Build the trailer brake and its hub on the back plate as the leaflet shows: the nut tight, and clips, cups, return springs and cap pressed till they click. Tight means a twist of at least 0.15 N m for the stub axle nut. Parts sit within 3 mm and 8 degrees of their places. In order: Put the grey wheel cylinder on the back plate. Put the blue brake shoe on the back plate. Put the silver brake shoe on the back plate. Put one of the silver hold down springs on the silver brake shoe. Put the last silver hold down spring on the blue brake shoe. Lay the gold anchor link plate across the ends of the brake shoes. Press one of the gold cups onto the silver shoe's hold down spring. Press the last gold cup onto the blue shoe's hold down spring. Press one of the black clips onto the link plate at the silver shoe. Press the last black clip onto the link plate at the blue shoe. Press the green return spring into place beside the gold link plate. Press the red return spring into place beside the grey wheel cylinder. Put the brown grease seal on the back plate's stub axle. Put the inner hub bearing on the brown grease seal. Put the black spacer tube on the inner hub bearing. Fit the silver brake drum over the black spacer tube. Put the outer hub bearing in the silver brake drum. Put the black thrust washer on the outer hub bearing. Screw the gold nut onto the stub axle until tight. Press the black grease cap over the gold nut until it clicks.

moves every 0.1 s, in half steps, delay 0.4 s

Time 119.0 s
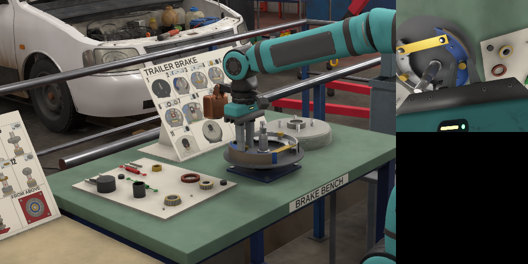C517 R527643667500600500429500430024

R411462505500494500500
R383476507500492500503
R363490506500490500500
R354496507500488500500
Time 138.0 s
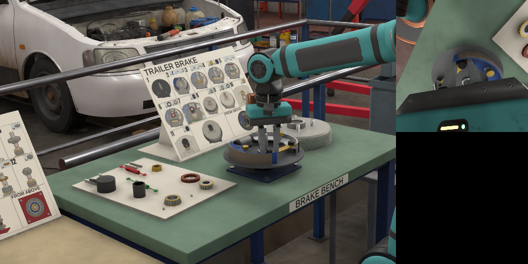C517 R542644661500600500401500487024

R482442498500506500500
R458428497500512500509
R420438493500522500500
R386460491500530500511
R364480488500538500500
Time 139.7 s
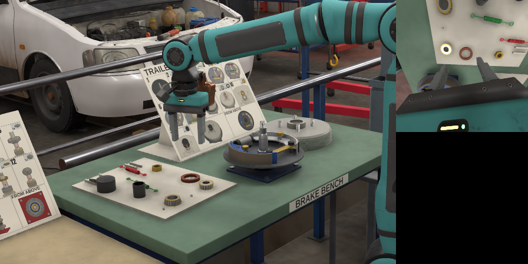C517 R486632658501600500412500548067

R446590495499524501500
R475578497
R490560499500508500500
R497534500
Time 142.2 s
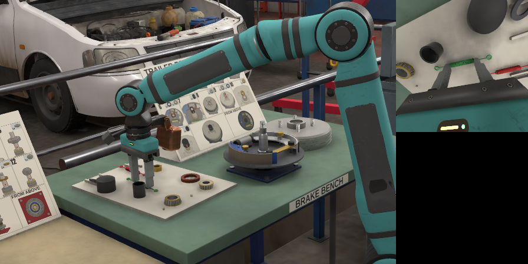C517 R457659655500600500435500576055

R553380491500466500500
R586380487500452500500
R623406480500440500500
R649436475500432500500
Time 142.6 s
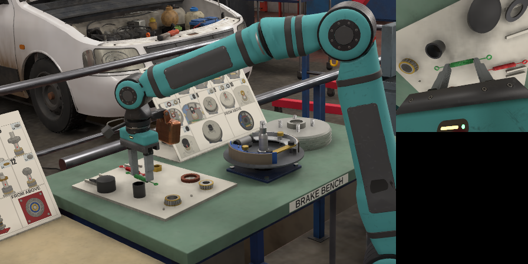C517 R458651655500600500432500573055

R665468472500424500500
R671484471500418500500
R674494476500414500500
R675498483500412500500
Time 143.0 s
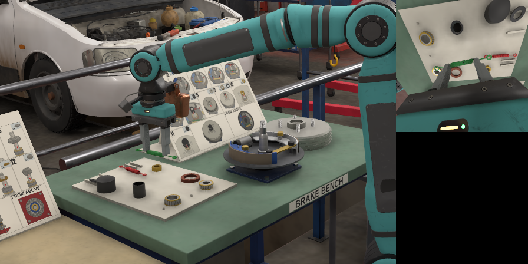C517 R471636653500600500416500555055

R677498495500412500500
R675498510500412498500
R669498537502416498500
R658500562502420498500
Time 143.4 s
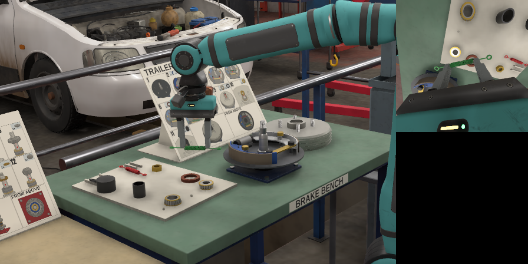C517 R500633649499600500400499508055

R640500592502426499500
R622502610501432498500
R598512610501444498500
R576524595501458498500
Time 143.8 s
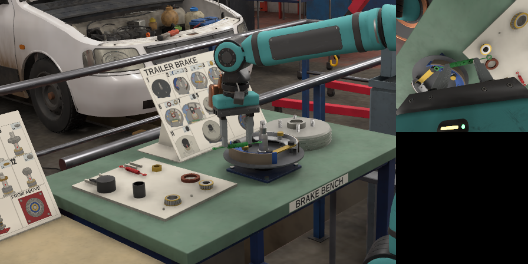C517 R527633653499600499407499462055

R551534565503474500500
R530538536503484500500
R513528518
hold
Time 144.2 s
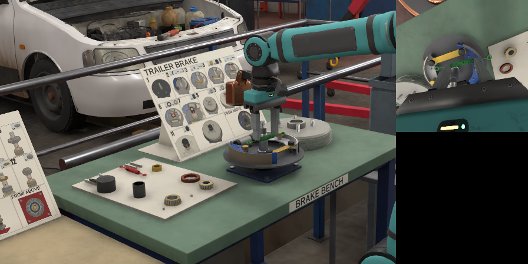C517 R543635669499600499424499435055

R503506503
hold
hold
hold
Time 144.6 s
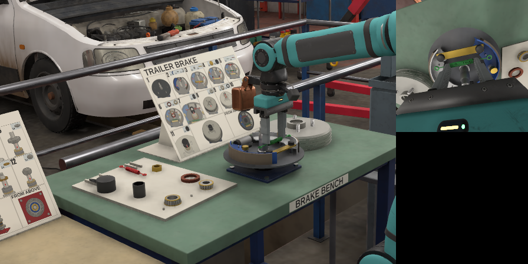C517 R547640674500600500429500430055

hold
R501502499
R500508497500502500500
R500510497
R501512499
R501510499
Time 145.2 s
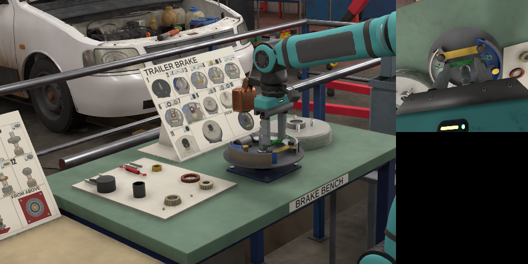C517 R547641674500600500429500430055

R501510499
R501510499
R501510499
R501512499
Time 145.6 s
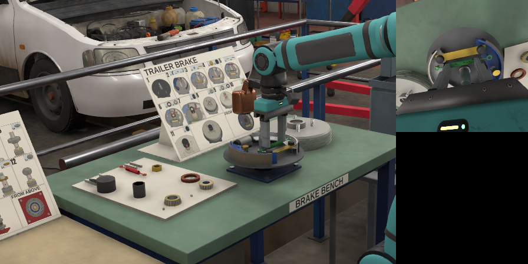C517 R547643674500600500428500430055

R501512499
R501512499
R500514500
R500518500
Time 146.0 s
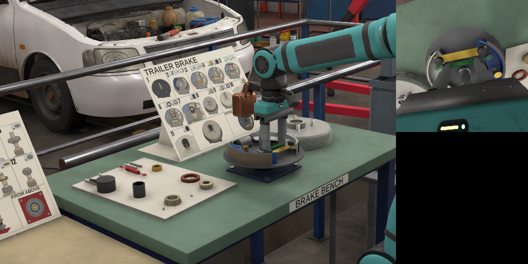C517 R547645674500600500428500430055

R500520500
R501522499
R501522499
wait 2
R501512499
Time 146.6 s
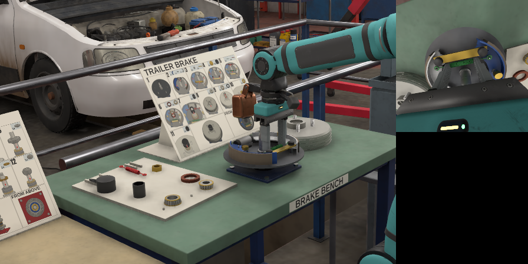C517 R547645674500600500428500430055

R501504499499500499510
R501502499499500499507
R501500499
R500484500
R496468504500498500500
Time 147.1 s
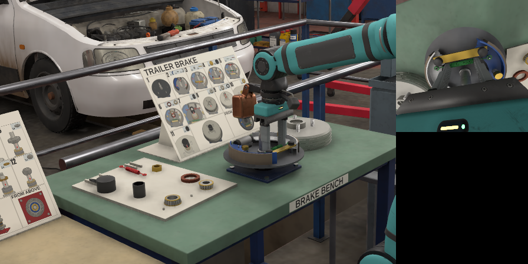C517 R547645674500600500428500430058

R475454526501490501500
R450452551501478501503
R419466581500464500500
R394480600500452500500
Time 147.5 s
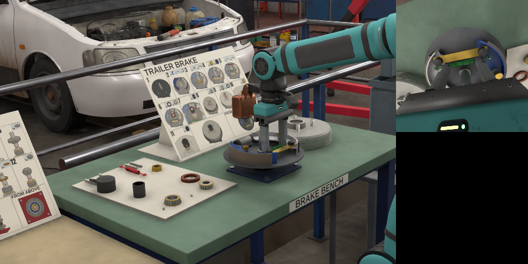C517 R547645674500600500428500430062

R370492597500440500500
R355496583500432500500
R341498554500426500500
R334498529501420502504
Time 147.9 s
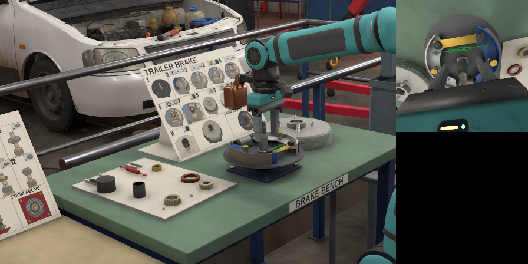C517 R539638682500600500438500422065

R329498505501418502500
R327498485501416502500
R326498470500416502500
R327500461498416502500
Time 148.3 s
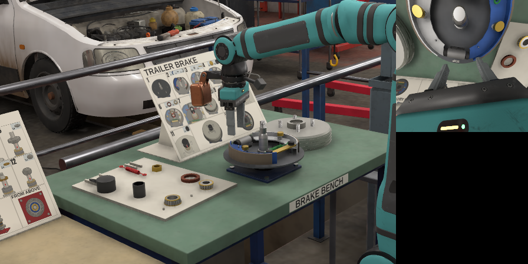C517 R516638694501600500470500405066

R327498455498418502500
R330500453498422502500
R333508452499430502500
R343524454499438502500
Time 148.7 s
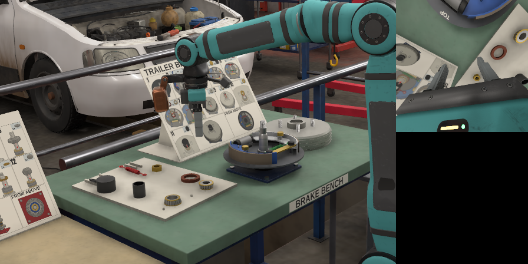C517 R489638693501600500514500401069

R374548463499450502500
R413570472499462502500
R452572483499476502500
R479560490
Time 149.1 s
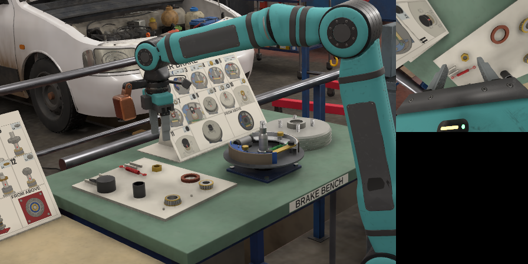C517 R463638687501600500553500415069

R493536496501494501500
hold
hold
hold
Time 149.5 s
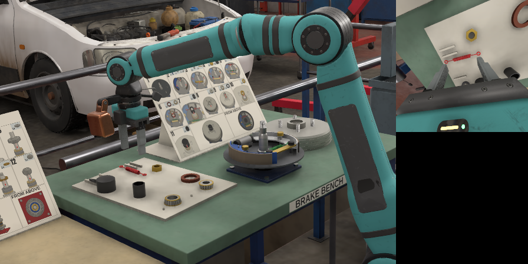C517 R449649682501600500569499428069

R503500500
hold
R503500500
R503506500
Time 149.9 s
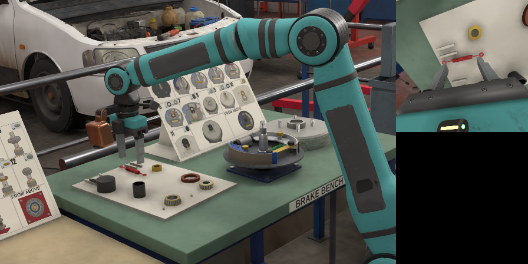C517 R448652682500600500570500429069

R501514499
R501526499
R501534499
R503534500
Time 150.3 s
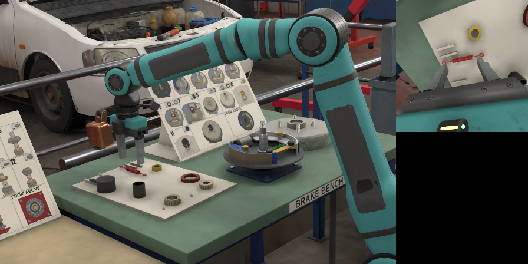C517 R448653682500600500570500429069

R503526500
R503514500
R503504500499500501460
R501500499499500501460
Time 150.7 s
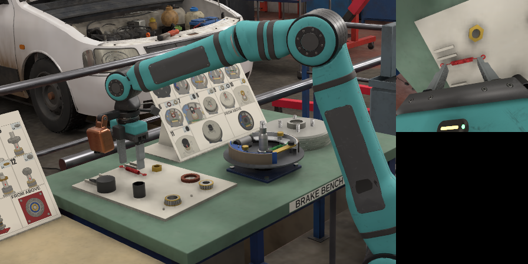C517 R448657682500600500570500429069

R501500499500500500460
R501500499500500500490
R501498499500500500490
R500484500500500500490
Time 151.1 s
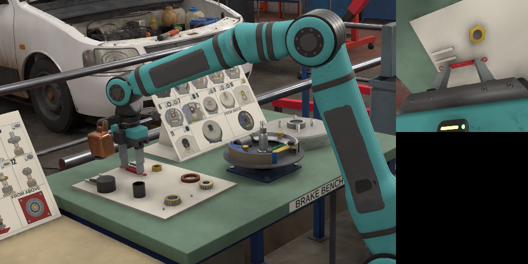C517 R448659682500600500570500429055

R503464500500502500500
R508428500500510500500
R521398501500520500500
R550382503500538500500
R581380506500554500500
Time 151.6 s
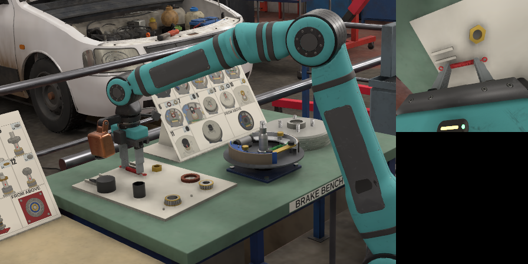C517 R448659682500600500570500429055

R617404508500568500500
R644434510500578500500
R662464511500586500500
R669482512501592498500
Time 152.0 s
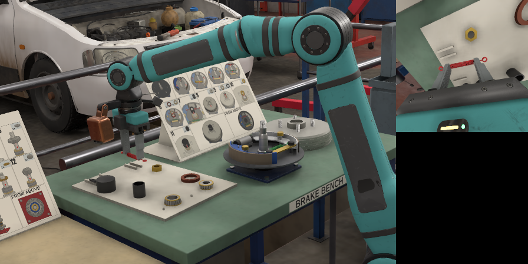C517 R452644683500600500561500420055

R674492512501596498500
R674496513500596498500
R674498512500594498500
R674498511500592498500
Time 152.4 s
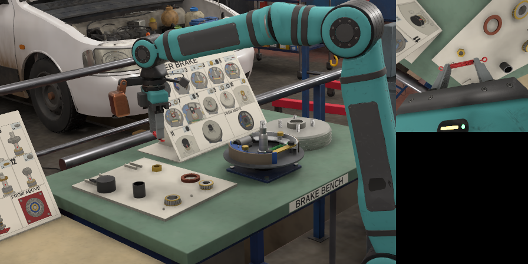C517 R473634684499600500523500403055

R671498510500584498500
R665500510502576499500
R644512510502562499500
R617526508502546499500
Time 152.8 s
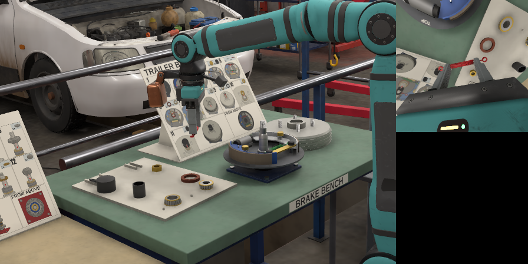C517 R497634686500600500478500403055

R578536506500530497500
R542538503
R518530499
R507516499
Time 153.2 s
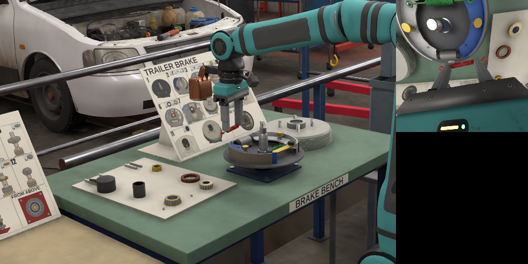C517 R522634688499600499439499421055

hold
hold
hold
hold
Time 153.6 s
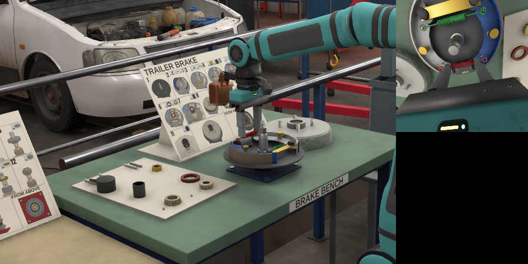C517 R532640689500600500429500430055

R501502499
R501508499501502501500
R501512499
R501512499
R501510499500500500500
R501510499
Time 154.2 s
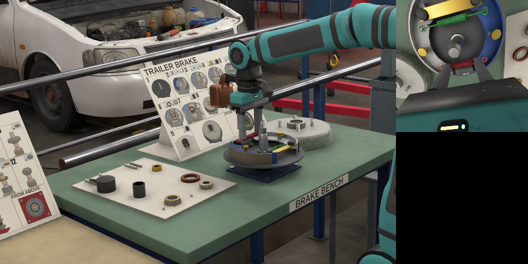C517 R532641689500600500429500430055

R501512499
R501512499
R501512499
R501512499
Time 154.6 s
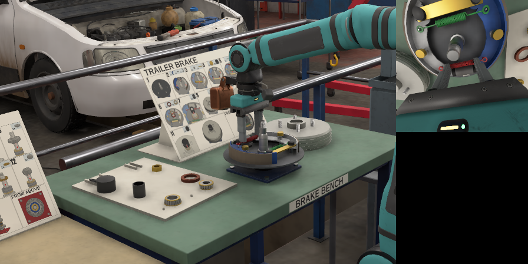C517 R532643689500600500428500430055

R501512499
R501516499
R501518499
R501520499
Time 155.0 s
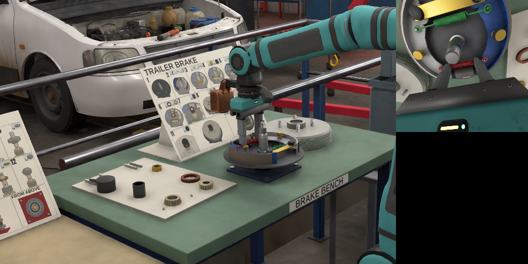C517 R532645689500600500429500430055

R501522499
R503522500
hold
hold
R503512500
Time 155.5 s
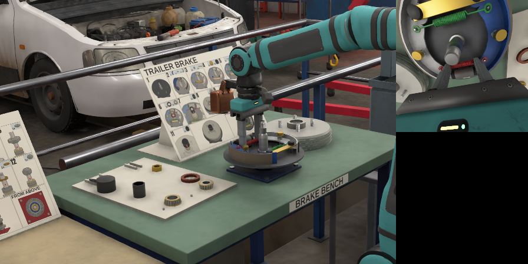C517 R532645689500600500429500430055

R501504499499500499510
R501502499500500500507
hold
R501502499500500500500
R501500499
R501488499
R500472497
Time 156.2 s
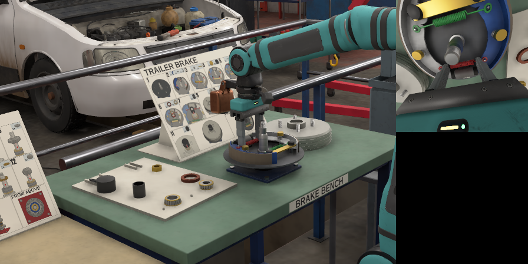C517 R532645689500600500429500430062

R487446490
R467428479
R434436458
R403456442500500500503
R383478431
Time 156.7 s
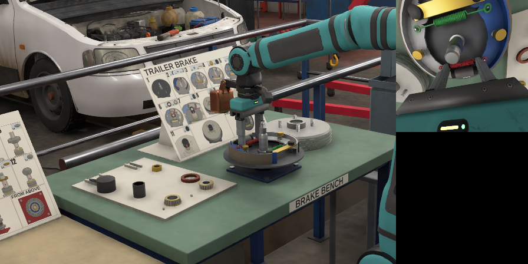C517 R532644689500600500429500430062

R373492424
R370500421
R372510422
R380534428
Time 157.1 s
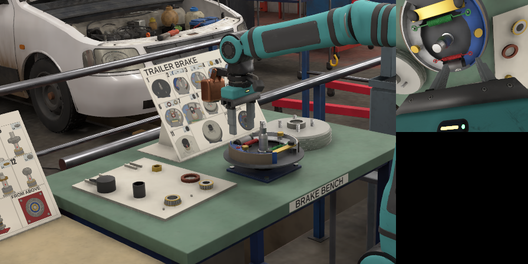C517 R522635683500600500429500430062

R398562436
R426580453
R454588469
R477576483
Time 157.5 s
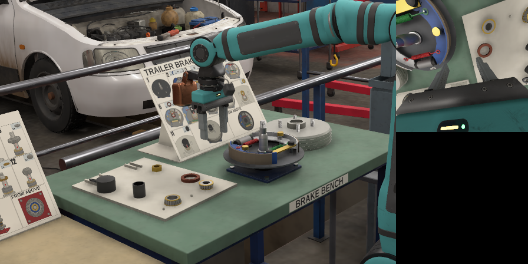C517 R502635671501600501429501430065

R490560493
R497534497
hold
hold
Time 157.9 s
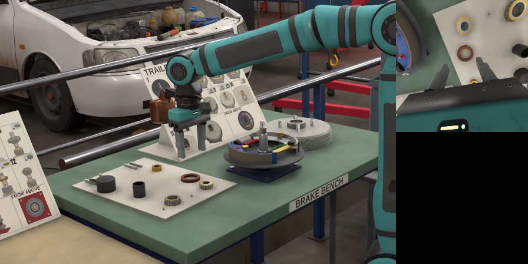C517 R490647664501600500429501430065

hold
hold
R501506499
R501516499
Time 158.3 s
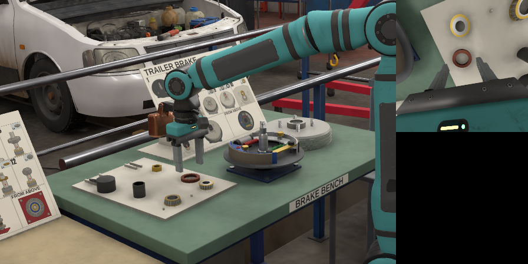C517 R489653663500600500429500430065

R501528499
R503536500
R503534500
R503528500
hold
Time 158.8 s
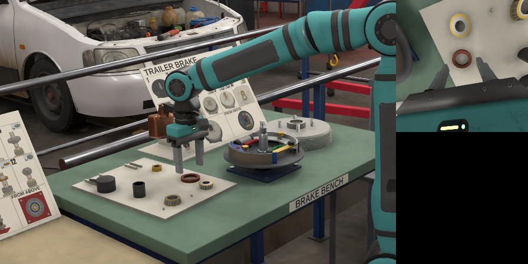C517 R489654663500600500429500430065

R501506499
hold
hold
R501498499500500500482
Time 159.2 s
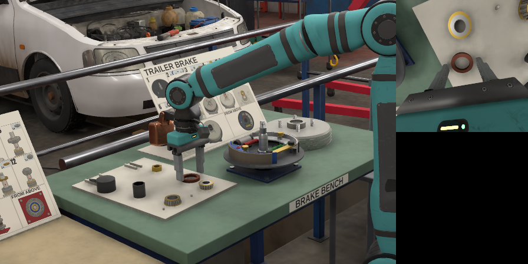C517 R489659663500600500429500430065

hold
hold
hold
R503490500
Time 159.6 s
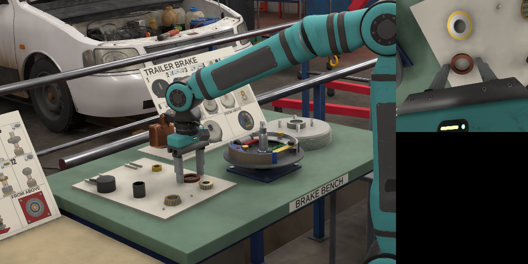C517 R489660663500600500429500430065

R503476500500500500495
R503450500
R504420501
R511392503
R521370507
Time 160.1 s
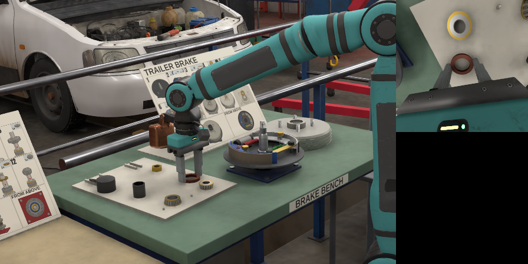C517 R489660663500600500429500430050

R537360511
R558362518
R582380525
R606402534
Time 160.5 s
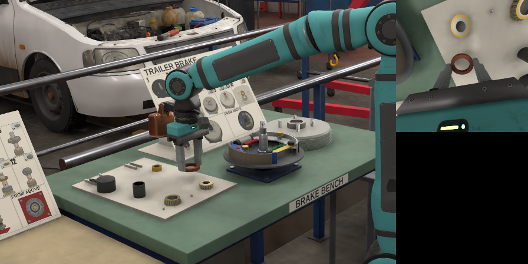C517 R489651664500600500429500430050

R623430540
R636458544
R643480545
R646492545
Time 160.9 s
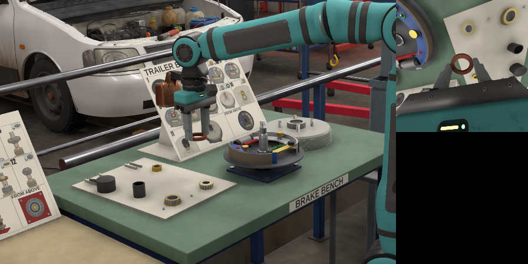C517 R499628667500600500429500430050

R638498542
R623502540
R597508530
R564518520
